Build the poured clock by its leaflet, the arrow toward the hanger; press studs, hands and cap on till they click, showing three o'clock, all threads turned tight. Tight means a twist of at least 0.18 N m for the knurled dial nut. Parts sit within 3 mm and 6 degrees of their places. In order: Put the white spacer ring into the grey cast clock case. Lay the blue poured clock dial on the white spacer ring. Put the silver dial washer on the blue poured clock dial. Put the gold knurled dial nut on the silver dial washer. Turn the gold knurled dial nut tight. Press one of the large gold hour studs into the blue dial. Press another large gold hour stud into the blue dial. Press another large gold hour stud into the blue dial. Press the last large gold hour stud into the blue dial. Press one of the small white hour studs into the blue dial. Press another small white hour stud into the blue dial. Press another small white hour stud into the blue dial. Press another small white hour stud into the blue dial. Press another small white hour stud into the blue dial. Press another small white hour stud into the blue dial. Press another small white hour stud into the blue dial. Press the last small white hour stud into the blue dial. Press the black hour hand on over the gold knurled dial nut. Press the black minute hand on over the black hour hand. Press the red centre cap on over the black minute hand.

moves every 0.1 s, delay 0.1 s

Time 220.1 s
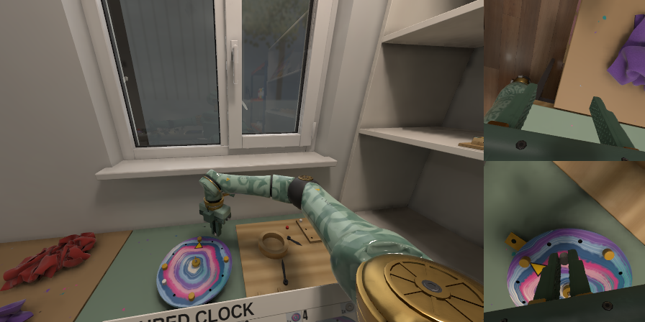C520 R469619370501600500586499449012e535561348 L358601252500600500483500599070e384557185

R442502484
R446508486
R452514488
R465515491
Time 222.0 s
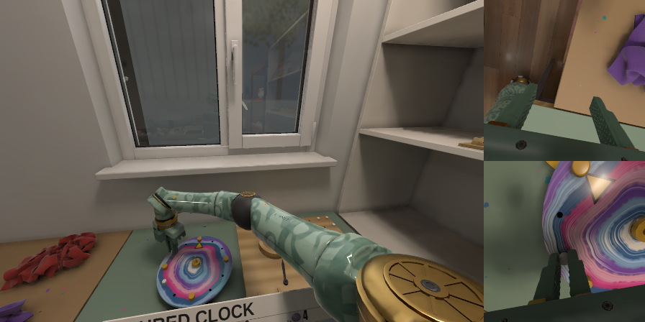C520 R436630361500600500586500449012e505567338 L358601252500600500483500599070e384557185

hold
hold
R501501500
hold
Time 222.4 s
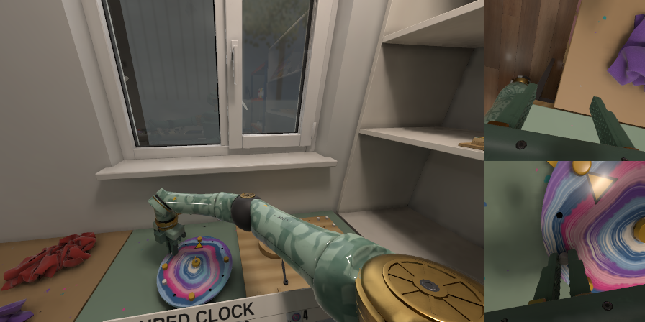C520 R436631361500600499586500449012e505567338 L358601252500600500483500599070e384557185

R501500500
R501502500
R501505500
R501507500
R501510500
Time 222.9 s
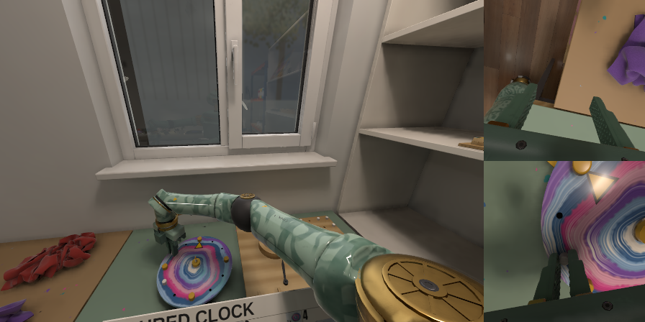C520 R436632361499600500586500449012e505568338 L358601252500600500483500599070e384557185

hold
R502509500500500499500
R502505500
R502502500
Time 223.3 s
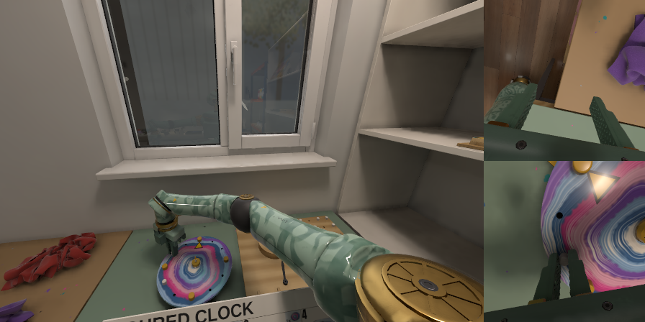C520 R436633362499600500586501449012e504568338 L358601252500600500483500599070e383557185

R501501500
hold
hold
hold
Re499496501
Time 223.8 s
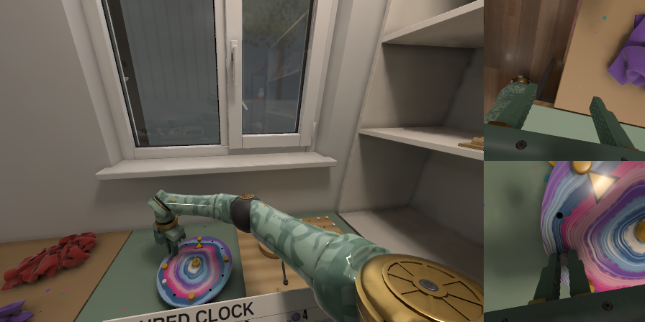C520 R436632361500600500586500449012e504568337 L358601252500600500483500599070e384557185

Re498489502
Re497484502
R501500500e496482502
Re495482501
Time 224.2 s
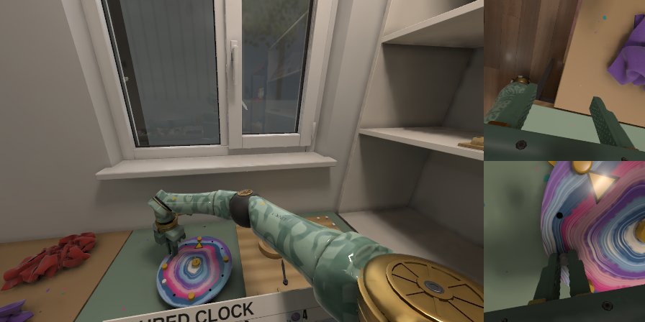C520 R436633361500600500586500449012e504564338 L358601252500600500483500599070e383557185

R500500500e494482499
Re493481498
Re493482497
Re492482496
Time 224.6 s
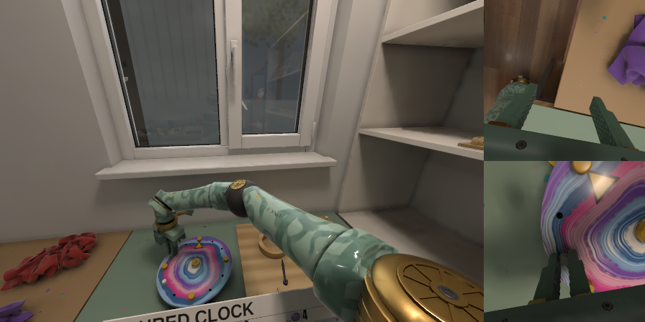C520 R436633361500600500586500449012e501556338 L358600252500600500483500599070e383557185

Re491483494
R500499501e490484493
R499499501e490486492
R499499501501500501500e493489495
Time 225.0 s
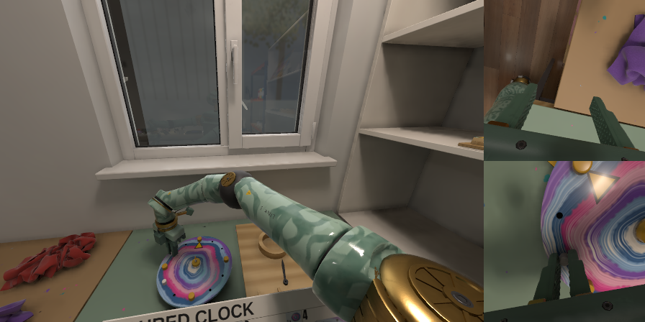C520 R436633361501600499586499449012e497549336 L358600252500600500483500599070e383557185

hold
hold
hold
R500500500500500500500
hold
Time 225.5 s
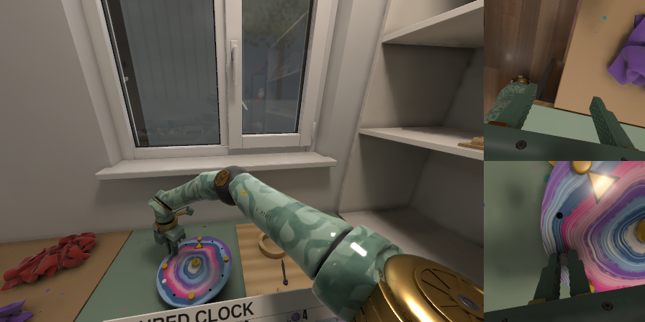C520 R437633361501600499586499449012e496546334 L358601252500600500483500599070e384557185

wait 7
R500500500500500500513
hold
hold
hold
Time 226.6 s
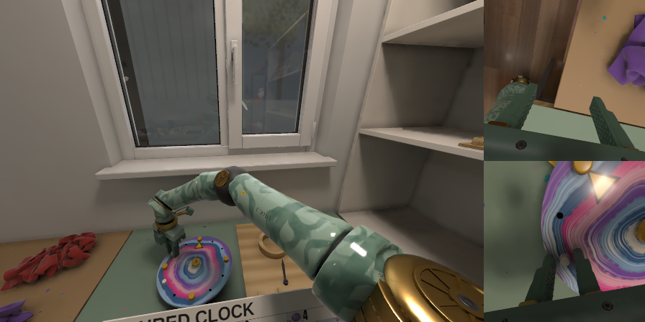C520 R437633361501600499586499449025e496547334 L358601252500600500483500599070e384557185

R501495500
R501485500
R506478503e512487507
R524480508501499499500e530488518
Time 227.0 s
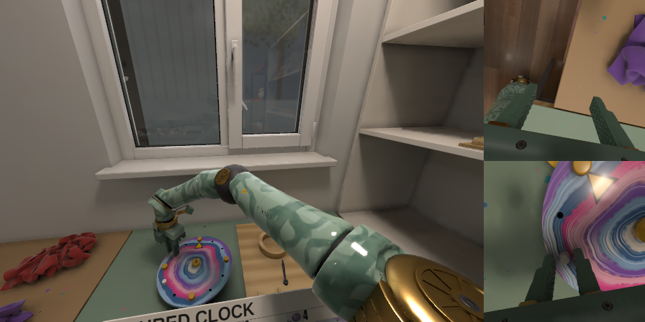C520 R437631361500600499586499449025e496545335 L358601252500600500483500599070e384557185

R542486514502498499500e546489525
R553493518503498499500e555496526
R557497520503498498500e557500521
R559499521503498498500e556504517
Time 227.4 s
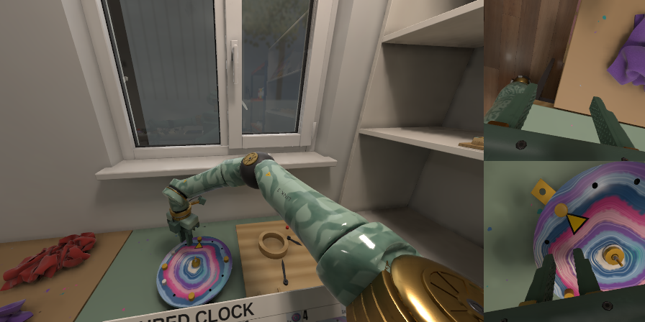C520 R454624368502600504587500451025e520541346 L358601252500600500483500599070e383557185

R559499521502497498500e554501511
R560500521502497498500e553504507
R559499520503498497500e550505503
R559500520503498497500e551507499
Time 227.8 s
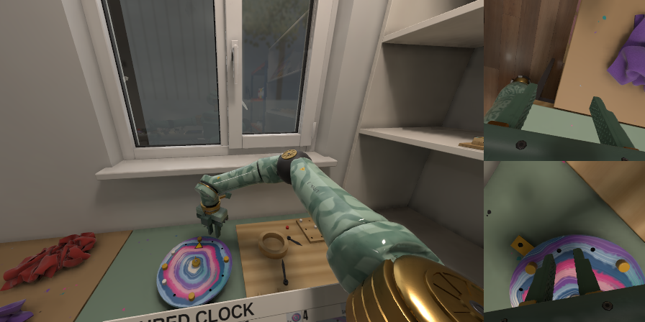C520 R476624376503600507589500455025e538541349 L358601252500600500483500599070e384557185

R558499521503498498500e549507496
R559500520503498498500
R559499520503498498503
R559499520503498498500
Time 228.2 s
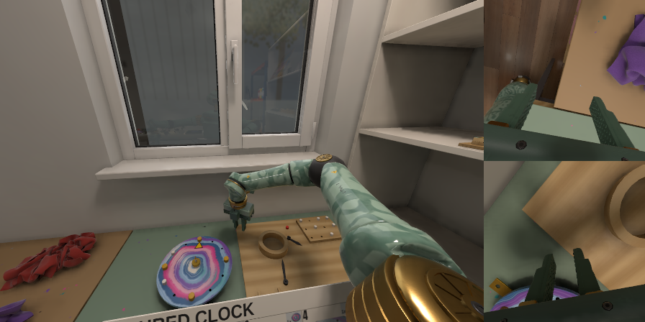C520 R504624386506599512591500458025e564545346 L358601252500600500483500599070e383557185

R559499521504498498500
R558499521504498498500
R558499521503498498500
R559499521503498498500
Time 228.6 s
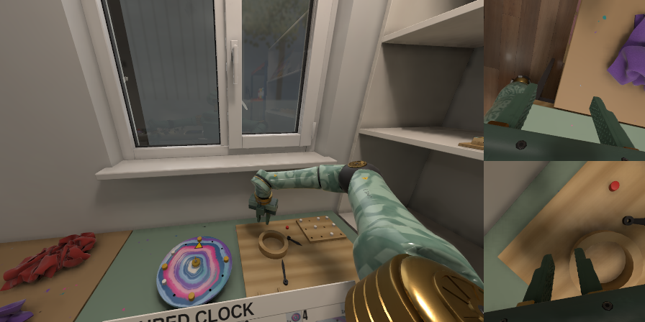C520 R526623394507598517592500461028e577547341 L358601252500600500483500599070e383557185

R559499520504498498500
R558500520504498498500
R556504520503498498500
R552511518503498498500
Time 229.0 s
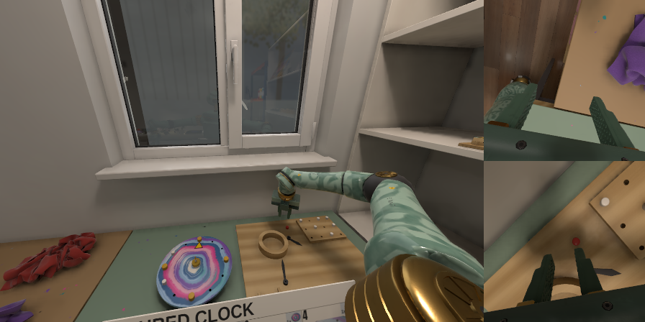C520 R551623402508597522593500464028e588551334 L358601252500600500483500599070e383557185

R544515515
R531514510
R518510507
R508506503
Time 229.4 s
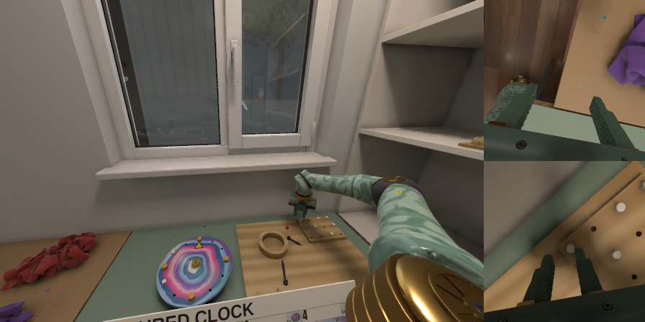C520 R570630409509597524594500465028e590553332 L358601252500600500483500599070e383557185

hold
hold
hold
hold
hold
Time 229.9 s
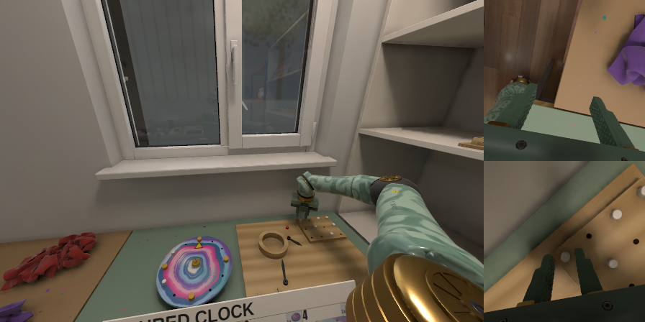C520 R571631410509597524594500465028e590553332 L358601252500600500483500599070e383557185

hold
R499500499
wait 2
R501505500
R501510501
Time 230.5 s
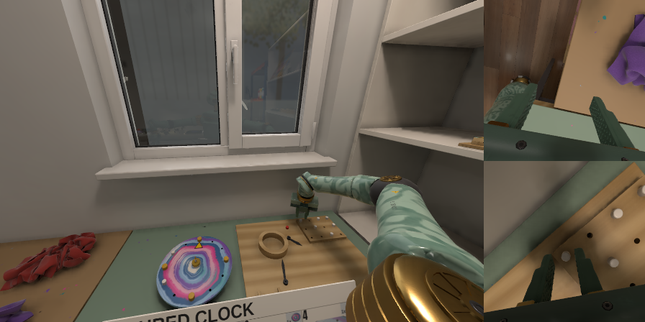C520 R571632410509597524594500465028e590553333 L358601252500600500483500599070e383557185

R501513501
R500511500
R500506499
hold
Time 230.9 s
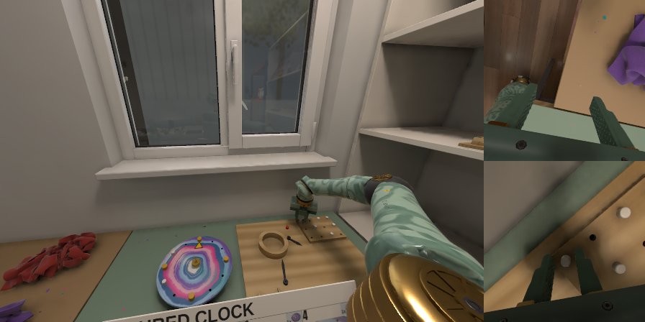C520 R571636410509597524594500465028e588553334 L358601252500600500483500599070e384557185

R501500499
R500500500500500500479
hold
hold
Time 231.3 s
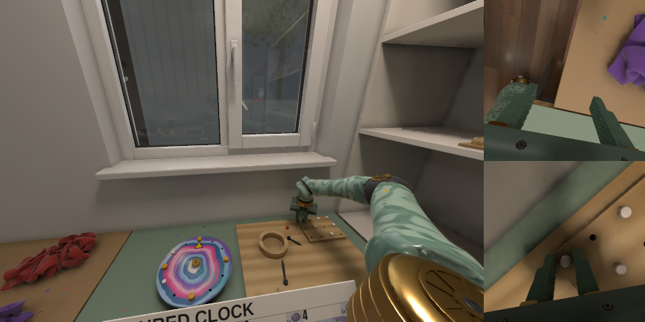C520 R571636410509597524594500465012e588553335 L358601252500600500483500599070e384557185

hold
hold
R501500500500500500495
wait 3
R500490500
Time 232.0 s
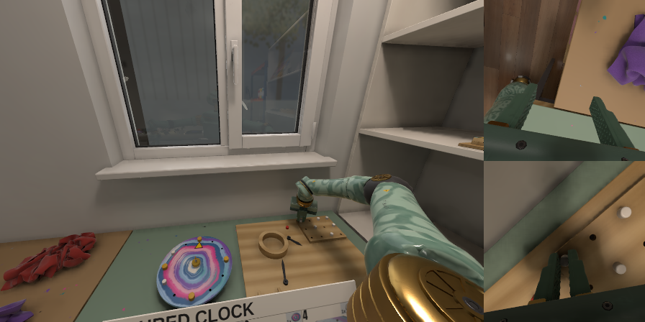C520 R571636410509597524594500465012e588553334 L358601252500600500483500599070e384557185

R499478499
R491469493
R481466486
R467471478
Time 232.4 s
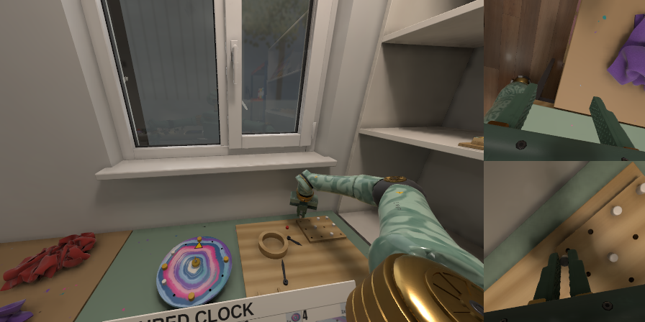C520 R567625407509597524594500465012e593553330 L358601252500600500483500599070e383557185

R457479471
R451489467
R449496465499500501500
R449500465
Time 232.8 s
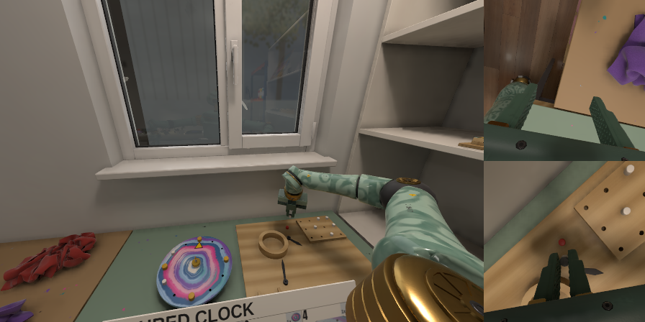C520 R548619394510596525594500465012e594552330 L358601252500600500483500599070e383557185

R449500465
R448500465
R448500464
R449501464
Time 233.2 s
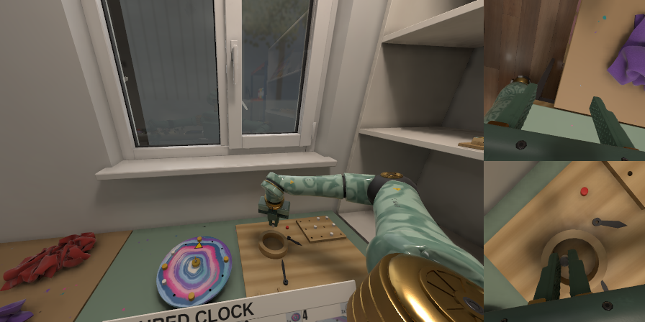C520 R530619382509596525594500465012e589551334 L358601252500600500483500599070e383557185

R449501464
R449500464e462493520
R450500465
R450499465499500500500
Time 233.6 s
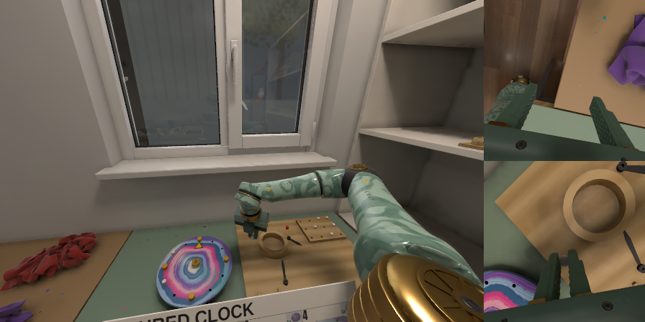C520 R508619367510596525594500465012e575549342 L358601252500600500483500599070e384557185

R450500464
R450500465
R450500465e447498508
R451500465e444498503
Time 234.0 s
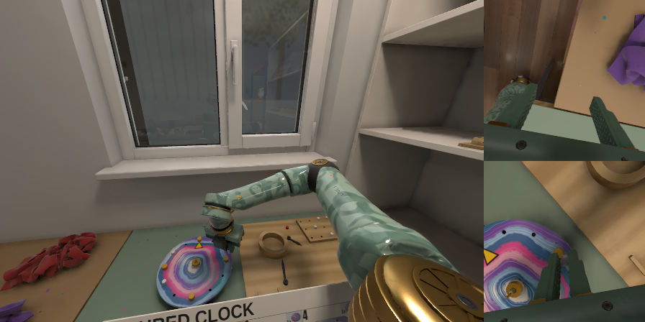C520 R487619352510596524594499465012e554548348 L358601252500600500483500599070e384557185

R451499466e445500499
R451500465e445503495
R451503466e446505491
R455508469e449508487
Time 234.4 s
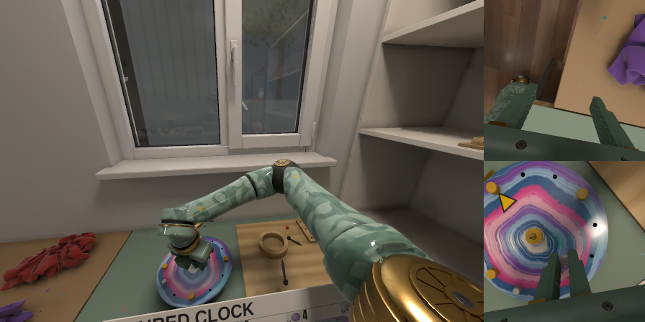C520 R463619336510596524594499465012e523548347 L358601252500600500483500599070e384557185

R461513473
R472514480
R483511488
R492506495
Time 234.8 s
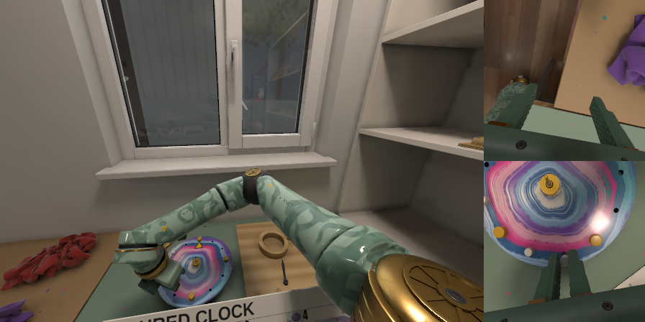C520 R450625327510596524594499465012e509553342 L358601252500600500483500599070e384557185

hold
R501500500
hold
R501500501
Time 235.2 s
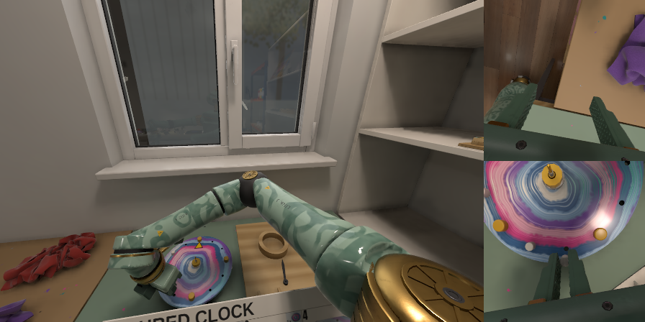C520 R450626326509597524594500465012e508553342 L358601252500600500483500599070e384557185

R503503504
R505506507
R504508505
R502507502
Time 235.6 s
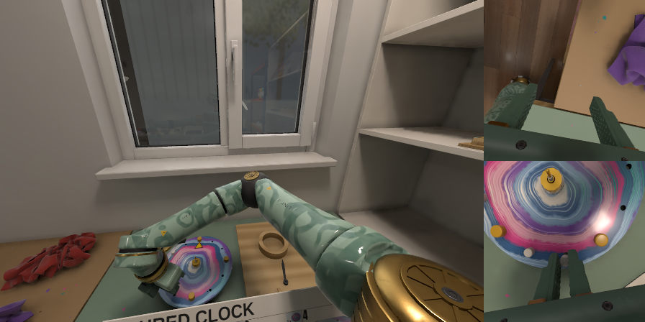C520 R451627328510597524594500465012e509554342 L358601252500600500483500599070e384557185

R501505500501500501500
R501504500
R501504500500500500500
R500504500
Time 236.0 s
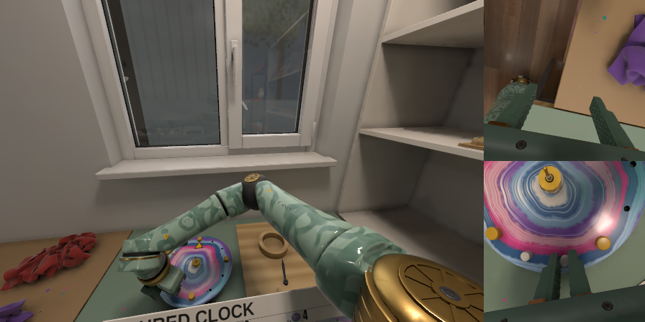C520 R451630329509596525594501465012e510555342 L358601252500600500483500599070e384557185

R500503499
hold
hold
hold
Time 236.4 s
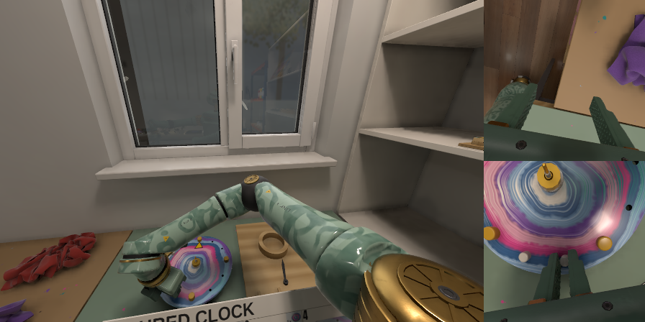C520 R451631328509597525594500465012e510556342 L358601252500600500483500599070e384557185

hold
hold
R501499500
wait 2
R502502500
R502505500
R502508500
R501510500
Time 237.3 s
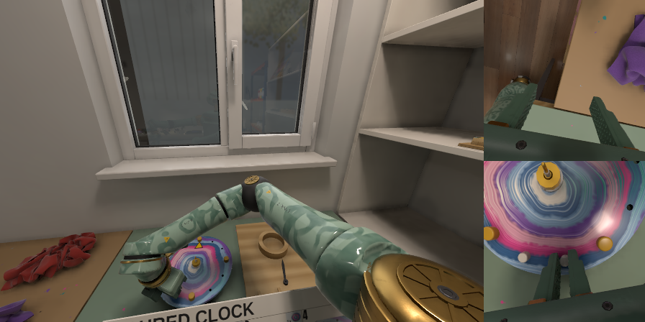C520 R451632329509596525594501465012e510557342 L358601252500600500483500599070e383557185

hold
hold
R502504501
R502500501
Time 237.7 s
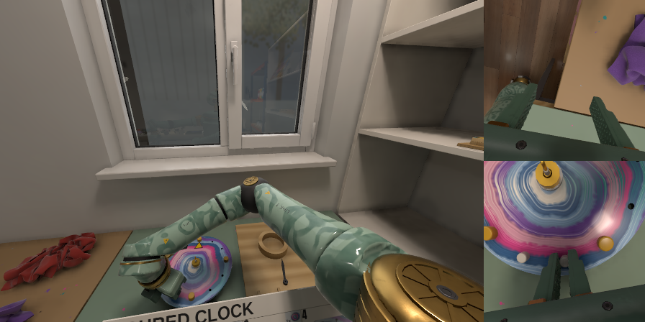C520 R451632329509596525594501465012e510557342 L358601252500600500483500599070e383557185

hold
hold
hold
hold
R501500500500500500500
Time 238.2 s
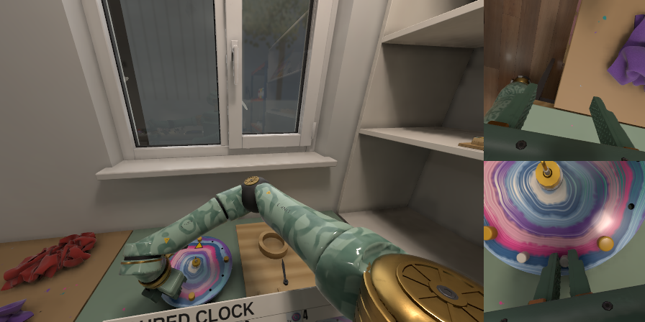C520 R451632328509597524594501465012e510557342 L358601252500600500483500599070e384557185

hold
hold
hold
R501499500
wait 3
R500499500500500500513
hold
hold
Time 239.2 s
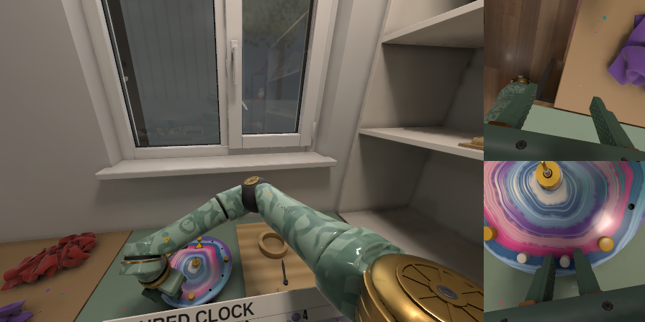C520 R451632328509597524594500465025e510557342 L358601252500600500483500599070e384557185

R501493500
R502483500
R511478505
R526480513499500500500
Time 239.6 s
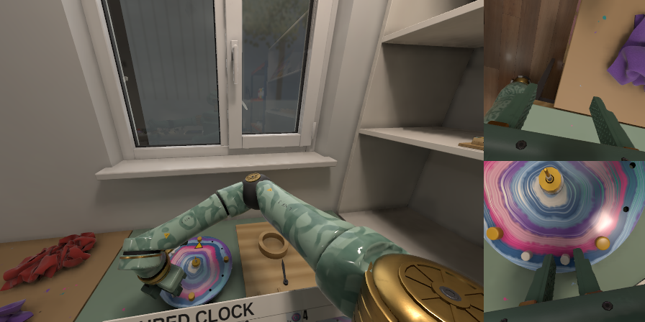C520 R452628329508597525594501465025e511555343 L358601252500600500483500599070e384557185

R540486521498500500500
R549494525497500501500
R553499527497500501500
R554500528497500501500
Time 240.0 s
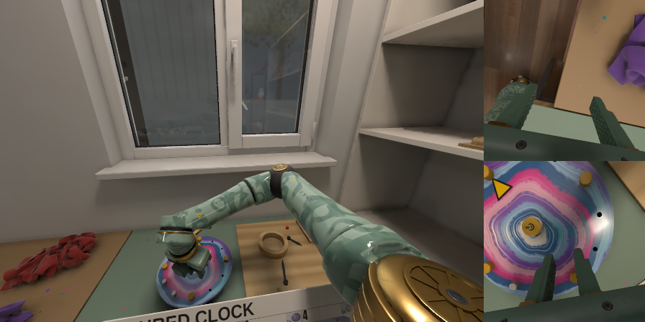C520 R469623338507597522594501465025e528551348 L358601252500600500483500599070e384557185

R553500528497500500500
R554500528497501500500
R554500527497501500500
R553499527497500501503
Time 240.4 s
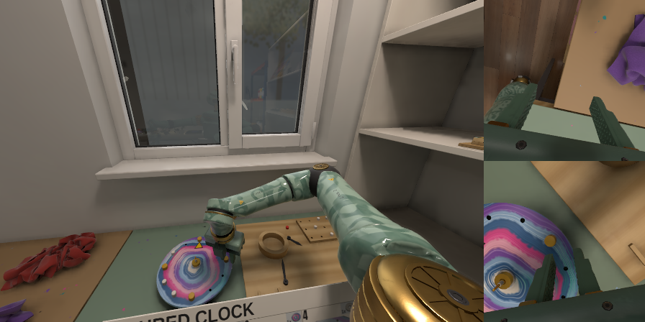C520 R495623351506598516594500465025e562551347 L358601252500600500483500599070e384557185

R553499528497500501500
R554499528497500501500
R554500528497500500500
R553500527497500500500
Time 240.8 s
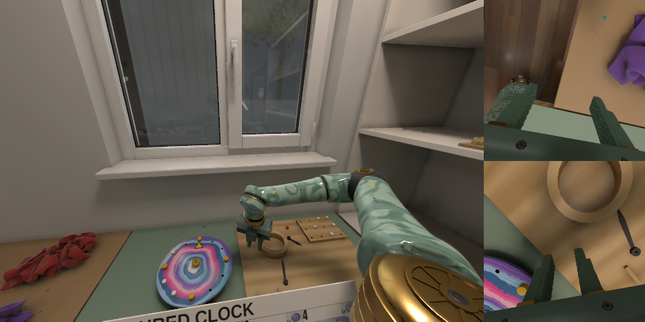C520 R514623362504599512594500465028e579551340 L358601252500600500483500599070e383557185

R553500527498500501500
R553499527498501501500
R554499528498501500500
R554499528497500500500e517504484 Le500500500
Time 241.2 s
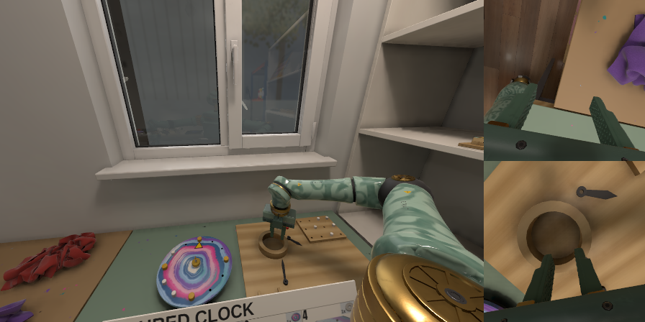C520 R540623375502600507594500465028e595551329 L358601252500600500483500599070e383557185

R553499527497500501500
R553500527497500501500
R554501527498500500500
R553501528498500500500
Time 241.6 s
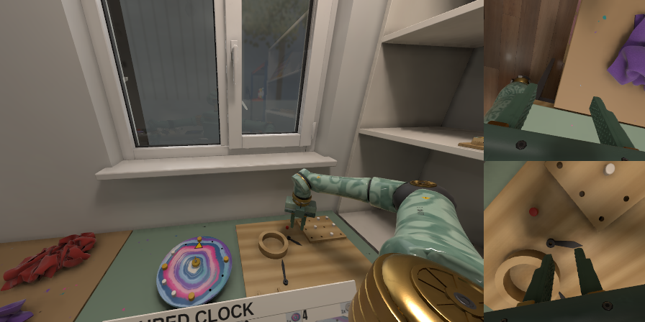C520 R560623385501600502594500465028e598552325 L358601252500600500483500599070e383557185

R549506526498500500500
R545513523
R535516518
R523514513
